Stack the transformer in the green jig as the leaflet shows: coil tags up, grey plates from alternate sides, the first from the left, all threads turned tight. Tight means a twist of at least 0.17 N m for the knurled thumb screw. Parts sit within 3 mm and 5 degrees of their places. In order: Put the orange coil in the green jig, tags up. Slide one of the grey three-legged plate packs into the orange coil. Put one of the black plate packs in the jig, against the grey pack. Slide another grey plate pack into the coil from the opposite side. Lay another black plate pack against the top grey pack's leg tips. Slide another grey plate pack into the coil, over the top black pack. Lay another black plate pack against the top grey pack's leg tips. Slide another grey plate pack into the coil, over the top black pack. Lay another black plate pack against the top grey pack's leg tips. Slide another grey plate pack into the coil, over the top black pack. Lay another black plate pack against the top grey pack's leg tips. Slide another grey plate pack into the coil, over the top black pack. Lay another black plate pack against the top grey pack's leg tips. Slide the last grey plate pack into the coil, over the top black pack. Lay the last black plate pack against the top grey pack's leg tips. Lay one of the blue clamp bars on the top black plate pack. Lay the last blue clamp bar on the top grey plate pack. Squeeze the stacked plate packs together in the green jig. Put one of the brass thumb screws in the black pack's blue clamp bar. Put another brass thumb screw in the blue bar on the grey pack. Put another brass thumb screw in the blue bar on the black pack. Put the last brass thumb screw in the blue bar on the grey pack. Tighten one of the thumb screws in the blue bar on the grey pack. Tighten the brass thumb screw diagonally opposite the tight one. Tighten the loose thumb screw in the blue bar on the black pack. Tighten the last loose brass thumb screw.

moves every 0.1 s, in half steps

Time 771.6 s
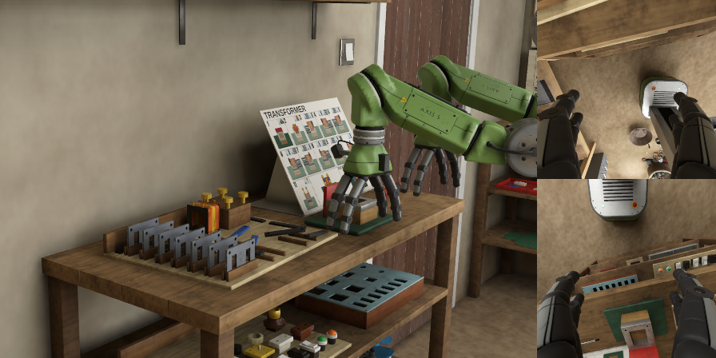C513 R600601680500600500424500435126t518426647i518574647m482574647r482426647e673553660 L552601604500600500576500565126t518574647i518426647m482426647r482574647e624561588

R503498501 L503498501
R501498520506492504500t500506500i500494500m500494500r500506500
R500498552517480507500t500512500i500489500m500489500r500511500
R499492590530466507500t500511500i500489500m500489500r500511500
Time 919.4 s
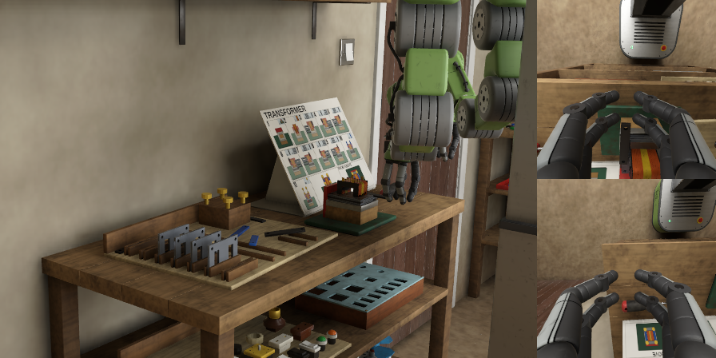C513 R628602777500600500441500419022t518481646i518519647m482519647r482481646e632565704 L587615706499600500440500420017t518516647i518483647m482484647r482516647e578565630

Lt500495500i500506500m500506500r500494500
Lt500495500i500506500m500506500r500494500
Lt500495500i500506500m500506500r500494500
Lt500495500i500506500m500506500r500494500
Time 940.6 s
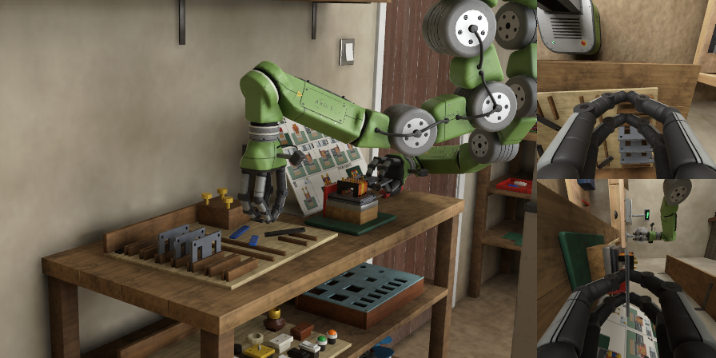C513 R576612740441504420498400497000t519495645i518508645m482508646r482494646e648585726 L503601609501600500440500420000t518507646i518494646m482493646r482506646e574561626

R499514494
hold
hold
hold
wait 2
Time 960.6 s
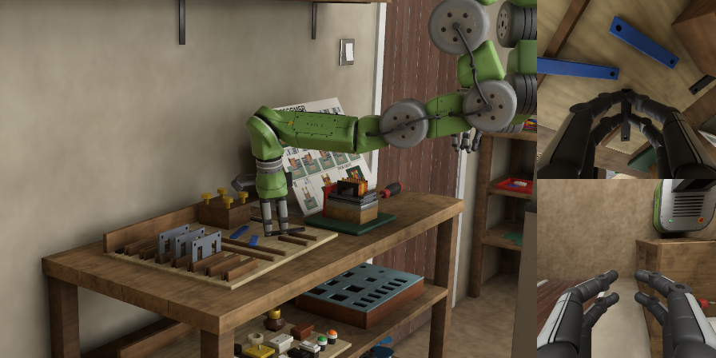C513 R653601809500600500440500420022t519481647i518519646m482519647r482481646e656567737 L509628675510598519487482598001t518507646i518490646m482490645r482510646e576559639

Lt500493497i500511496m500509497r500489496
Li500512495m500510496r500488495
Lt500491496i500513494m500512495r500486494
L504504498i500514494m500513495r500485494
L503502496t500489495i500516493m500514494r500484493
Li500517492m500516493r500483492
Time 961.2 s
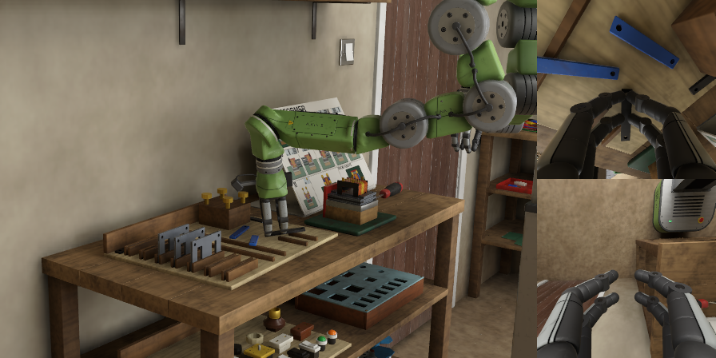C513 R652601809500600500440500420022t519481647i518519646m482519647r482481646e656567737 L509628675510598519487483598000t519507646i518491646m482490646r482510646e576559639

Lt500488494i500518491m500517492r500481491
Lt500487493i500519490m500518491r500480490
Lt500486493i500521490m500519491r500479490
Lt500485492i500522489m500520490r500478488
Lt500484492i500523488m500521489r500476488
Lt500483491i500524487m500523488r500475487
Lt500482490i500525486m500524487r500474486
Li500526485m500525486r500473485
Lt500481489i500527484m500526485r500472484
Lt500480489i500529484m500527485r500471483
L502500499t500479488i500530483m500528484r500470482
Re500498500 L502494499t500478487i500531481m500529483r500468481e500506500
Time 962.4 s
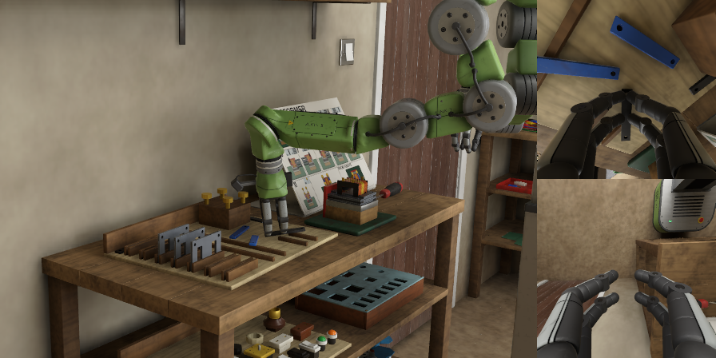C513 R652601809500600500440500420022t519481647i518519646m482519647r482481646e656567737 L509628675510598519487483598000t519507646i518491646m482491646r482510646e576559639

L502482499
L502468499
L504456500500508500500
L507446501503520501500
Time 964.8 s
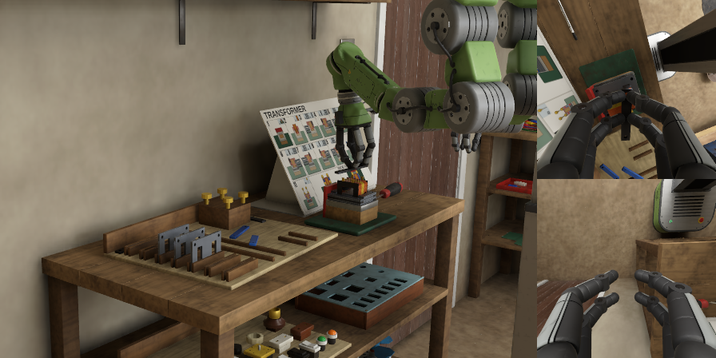C513 R653601809500600500440500420022t519481647i518519646m482519647r482481646e656567737 L562595718515599496548489413000t519507646i518491646m482490646r482509647e586554654

L567496535509574504500
L567496531509576504500
L566498527509576504500
L562502524509574504500
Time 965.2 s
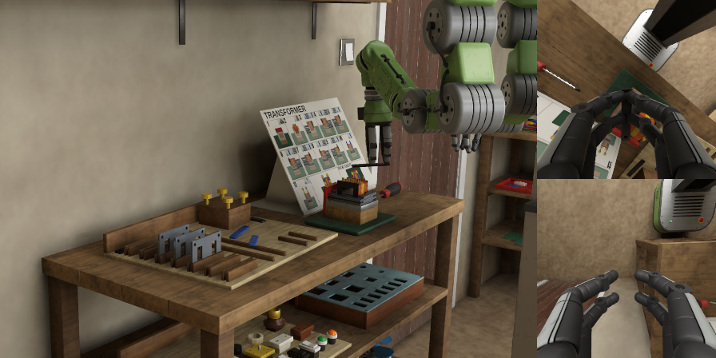C513 R653601809500600500440500420022t519481647i518519646m482519647r482481646e656567737 L577595725508600495492495400000t519507646i518491646m482490646r482509647e591556657

L556506521508568503500e517506507
Re500498500 L547510517508562503500e513506504
Re500496500 L534510514507550501500e511510503
L521510510504532500500e506506504
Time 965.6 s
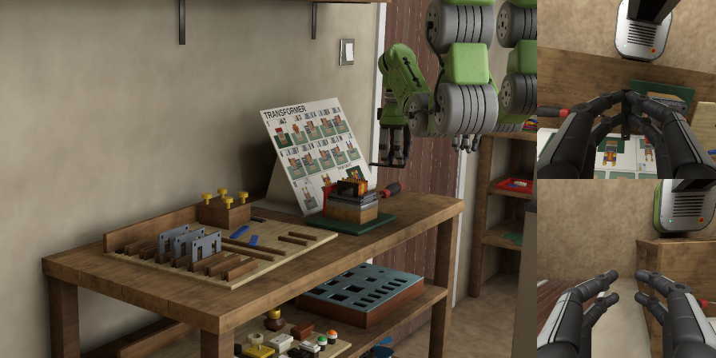C513 R653602809500600500440500420022t519481647i518519646m482519647r482481646e656566737 L587597730504600497448499415000t519507646i518491646m482490646r482509647e594558659

L509506504503518501500e504500503
L504502500e501500502
hold
hold
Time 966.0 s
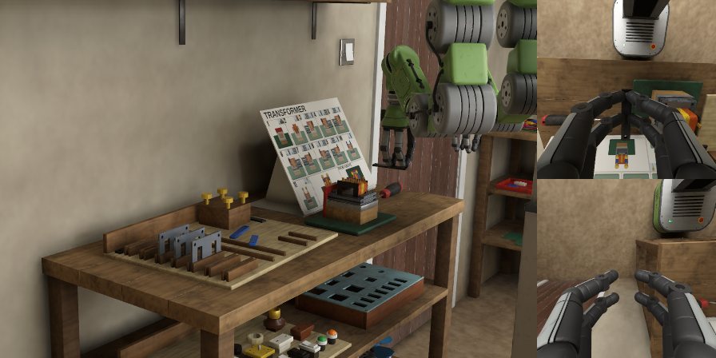C513 R653601809500600500440500420022t519481647i518519646m482519647r482481646e656566737 L589598731503600498441500419000t519507646i518491646m482490646r482509647e595558659

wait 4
L498498496
hold
hold
hold
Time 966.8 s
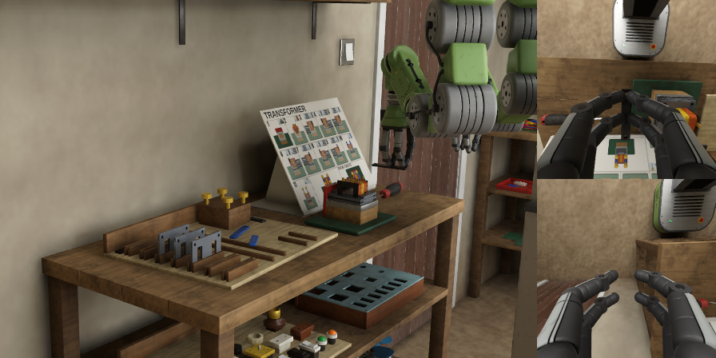C513 R653601809500600500440500420022t519481647i518519646m482519647r482481646e656566737 L588598731503600498442500419000t519507646i518491646m482490646r482509647e595558659

B500504500
B500515500
B500530501
B499543502
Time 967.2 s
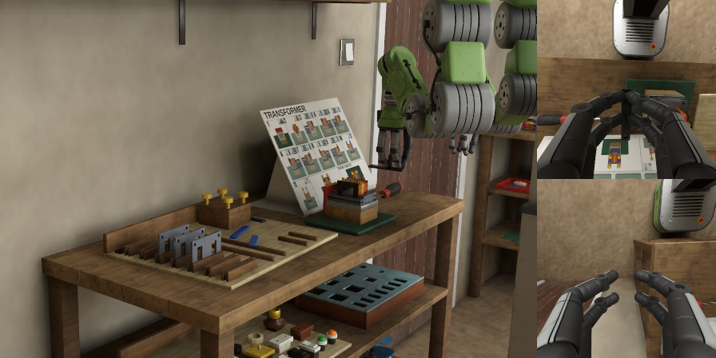C513 R648602803499600500440499420022t519481647i518519646m482519647r482481646e652566731 L584598725503600497442499419000t519507646i518491646m482490646r482509647e591558653

B499552502
B500556501
B500553501
B499546502
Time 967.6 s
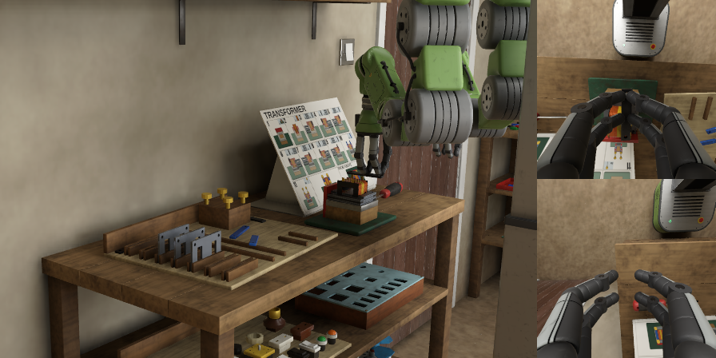C513 R631601781500600501441501420022t519481647i518519646m482519647r482481646e637566712 L568598703504600498442501418000t519507646i518491646m482490646r482509647e577558634

B499534501
B500519500
hold
hold
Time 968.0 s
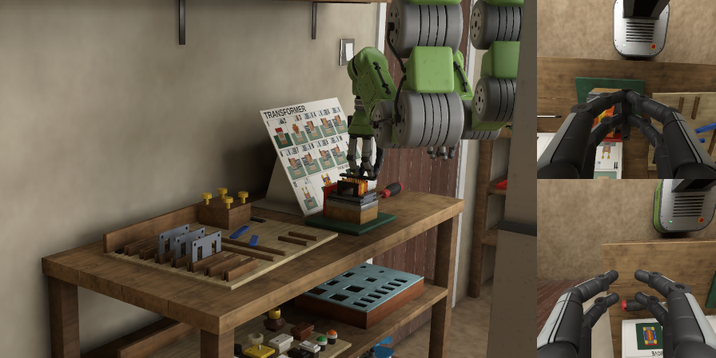C513 R628601777500600501441501420022t519481647i518519646m482519647r482481646e632566705 L564598698503600498442501418000t519507646i518491646m482490646r482509647e571558626

hold
hold
hold
hold
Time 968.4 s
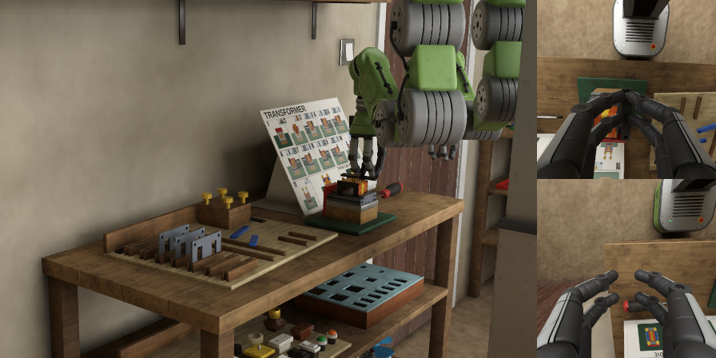C513 R628602777500600500441500420022t519481647i518519646m482519647r482481646e632566705 L565598699503600498442500418000t519507646i518491646m482490646r482509647e571558626

hold
hold
hold
hold
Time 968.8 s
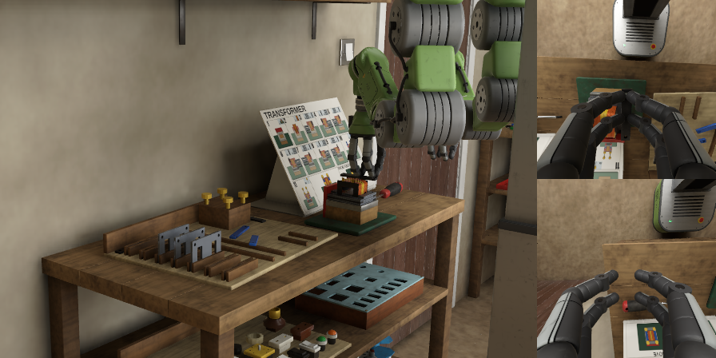C513 R628602777500600500441500420022t519481647i518519646m482519647r482481646e632566705 L565598699503600498442500418000t519507646i518491646m482490646r482509647e571558626

L501504497
L500510496
L500518496
L501526497e501510497
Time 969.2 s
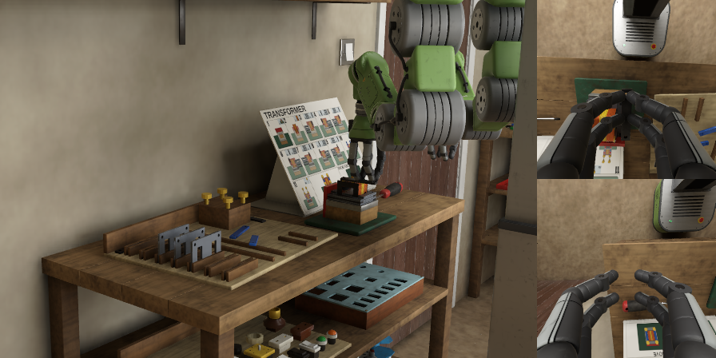C513 R628601777500600500441500420022t519481647i518519646m482519647r482481646e632566705 L565601698503600498442500418000t519507646i518491646m482490646r482509647e571560626

L502530499e501510497
L502530499
L500522500
L499512498
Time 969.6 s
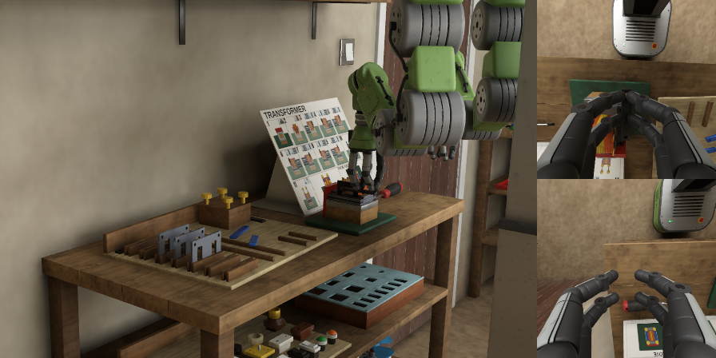C513 R628602777500600500441500420022t519481647i518519646m482519647r482481646e632566705 L565607699503600498442500418000t519507646i518491646m482490646r482509647e571562626

L501504497
hold
hold
hold
hold
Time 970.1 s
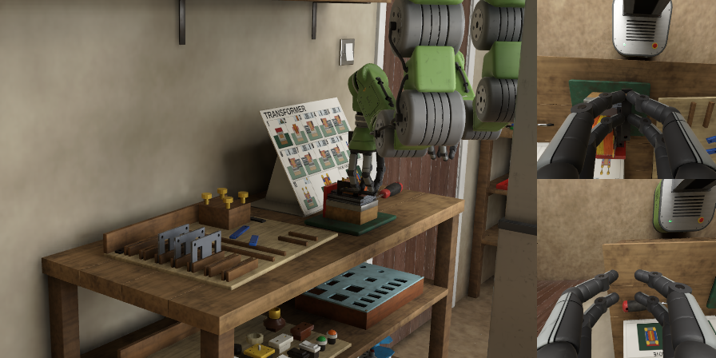C513 R628601777500600500441500420022t519481647i518519646m482519647r482481646e632566705 L565608699503600498442500418000t519507646i518491646m482490646r482509647e572563625

L501500497498502501500
L502504499
L505506502499500503500
L505508502497500504500
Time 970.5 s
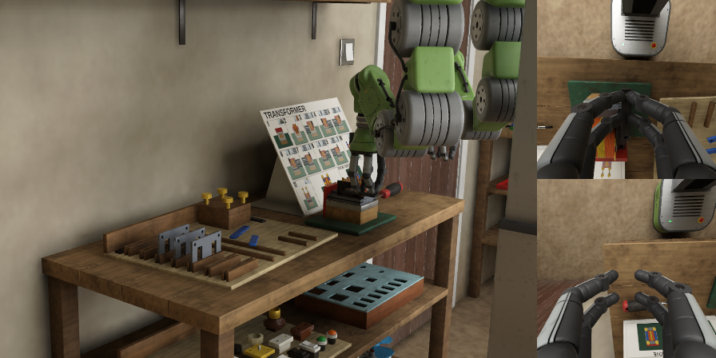C513 R628601777500600500441500420022t519481647i518519646m482519647r482481646e632566705 L565609699502600497442499419000t519507646i518491646m482490646r482509647e572563626

L504510500496502502500
L504510500
L503506501
hold
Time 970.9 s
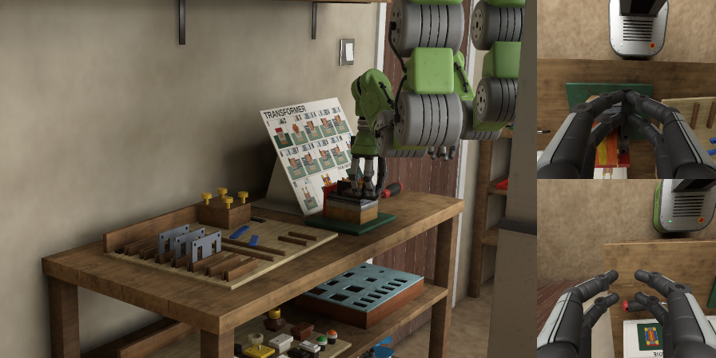C513 R628601777500600500441500420022t519481647i518519646m482519647r482481646e632566705 L566611700501600495441497419000t519507646i518491646m482490646r482509647e572563628

L501500497
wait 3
Lt500481489i500528483m500526484r500472483
Lt500492495i500514492m500514493r500485492
Lt500506499i500498498m500498499r500502498
Lt500510500i500492500m500492501r500508500
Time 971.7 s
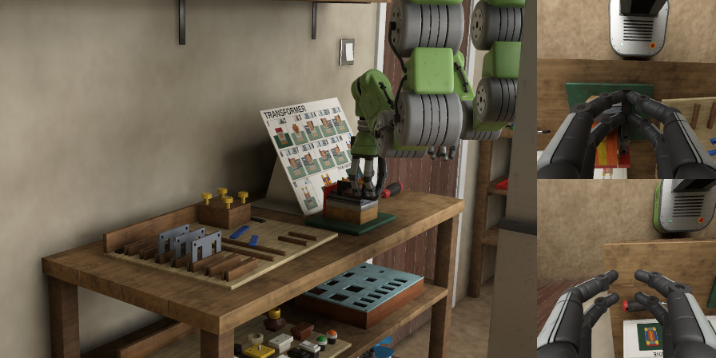C513 R628601777500600500441500420022t519481647i518519646m482519647r482481646e632566705 L566611700501600495441497419001t519508645i518491645m482491645r482510646e572563628

Lt500511501i500490501m500490501r500509500
Lt500507501i500492502m500493501r500507501
Lt500502501i500497501r500502501
hold
Lt500499500
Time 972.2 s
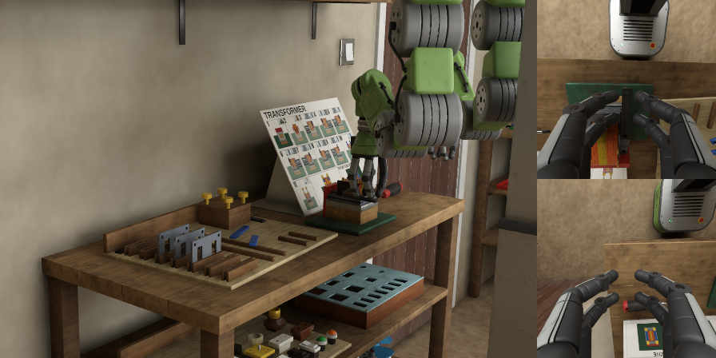C513 R628601777500600500441500420022t519481647i518519646m482519647r482481646e632566705 L566611700501600495441497419020t519518647i518482647m482482646r482518647e572563628

L502498495m500501500
L509498491
L515496486501500502500
L523496479503500501500
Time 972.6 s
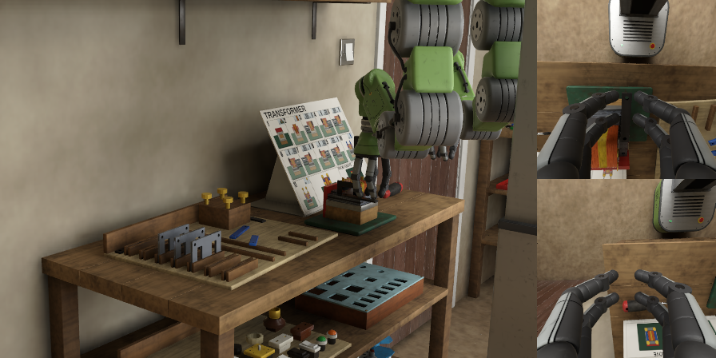C513 R628601777500600500441500420022t519481647i518519646m482519647r482481646e632566705 L568611698501600496441497419020t519517647i518482647m482483646r482518647e573564626

L533498472504500500500
L535500468505502502500
L532502470
L527508477503500501500
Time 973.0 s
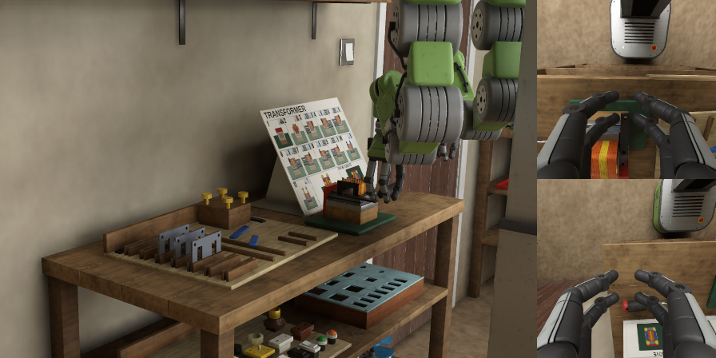C513 R628601777500600500441500420022t519481647i518519646m482519647r482481646e632566705 L576611692500600499440499420020t519517647i518482647m482483646r482518647e575565618

L519510484
L511510490
L504508495
L501506497
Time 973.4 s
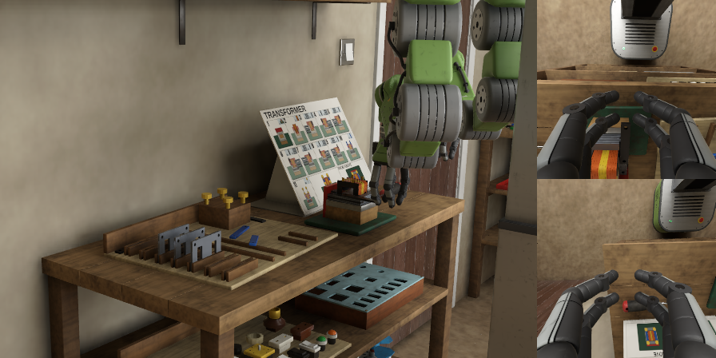C513 R628601777500600500441500420022t519481647i518519646m482519647r482481646e632566705 L578614691500600499440499420020t519517647i518482647m482483646r482518647e575566616

hold
hold
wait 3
Lt500495500i500505500m500504500r500494499
hold
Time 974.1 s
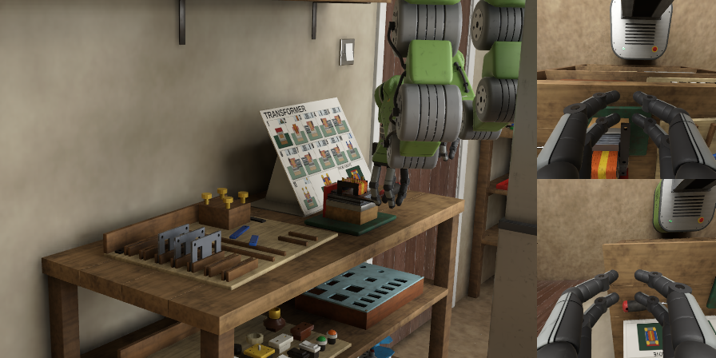C513 R628601777500600500441500420022t519481647i518519646m482519647r482481646e632566705 L577614691500600499440499420015t519515647i518484647m482485646r482515647e575566616

Lt500495500i500505500m500504500r500494500
Lt500495500i500505500m500504500r500495500
Lt500495500i500505500m500504500r500495500
Lt500495500i500506500m500504500r500495500
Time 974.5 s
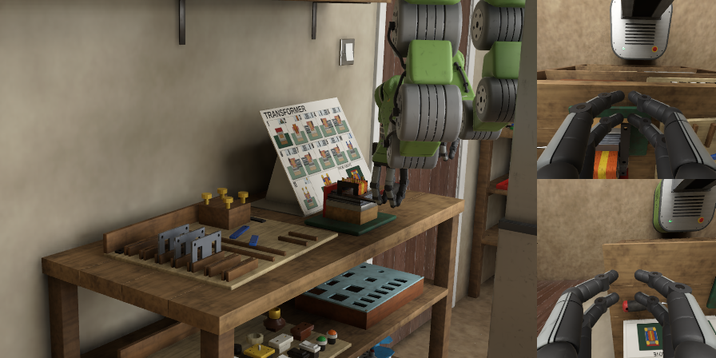C513 R628601777500600500441500420022t519481647i518519646m482519647r482481646e632566705 L577614691500600499440499420003t519508647i518490647m482489646r482509647e575566616

Lt500495500i500506500m500505500r500495500
Li500505500m500505500
Lm500505500
L497500499t500496498i500506497m500504498r500495498
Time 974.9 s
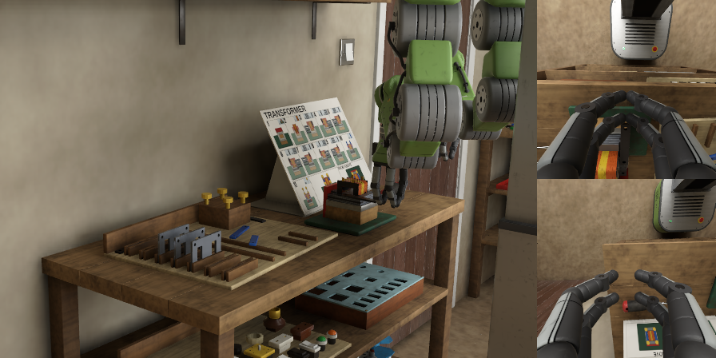C513 R628601777500600500441500420022t519481647i518519646m482519647r482481646e632566705 L577614691500600499440499420000t519506647i518493648m482493647r482506647e575566616

L496500500502500499500t500495498i500508497m500505498r500493498
L492500502t500495498r500493497
L490500503t500495498m500505498
L491498505i500507497
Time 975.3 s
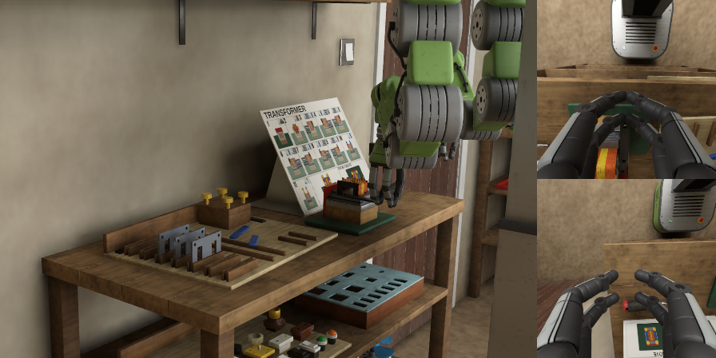C513 R628601777500600500441500420022t519481647i518519646m482519647r482481646e632566705 L576614692500600500440500420000t519506647i518494648m482493647r482505647e575567616

L491498505
L491500505t500496498i500506497
L491500505
L493498504
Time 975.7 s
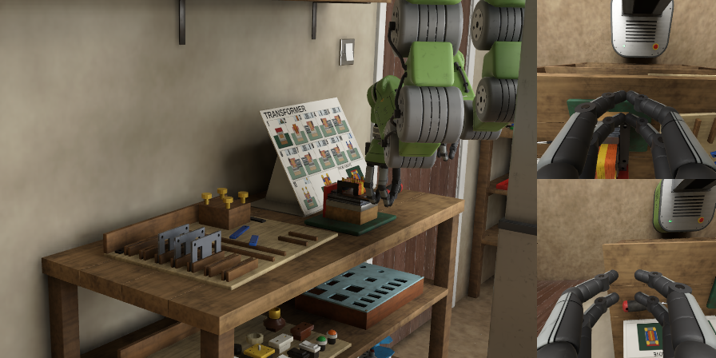C513 R628601777500600500441500420022t519481647i518519646m482519647r482481646e632566705 L574614694500600500440500420000t519506647i518494647m482493647r482505647e574567618

L493498504
L491498505
L490500503r500495497
L490500503m500504497
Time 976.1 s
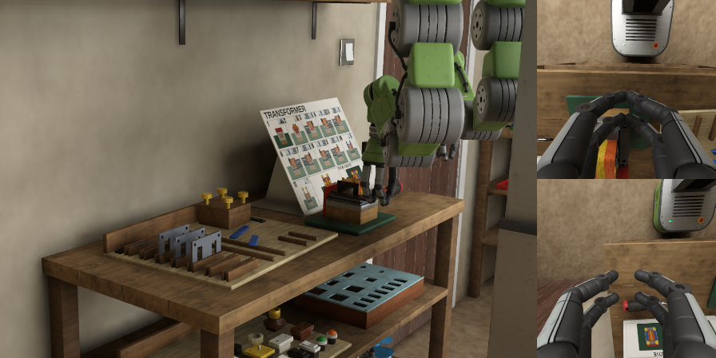C513 R628601777500600500441500420022t519481647i518519646m482519647r482481646e632566705 L571614695500600500440500420000t519506647i518493647m482493647r482505647e574566619

L491498505
L493498504t500497498i500505497m500504498r500495498
L493498504
L491498505r500496498
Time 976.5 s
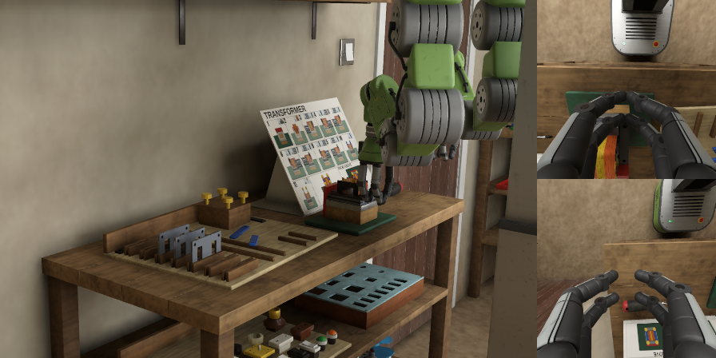C513 R628601777500600500441500420022t519481647i518519646m482519647r482481646e632566705 L570614697500600500440500420000t519506646i518493647m482492646r482505646e574566621

L491498505
L491500505
L493500504
L495498503
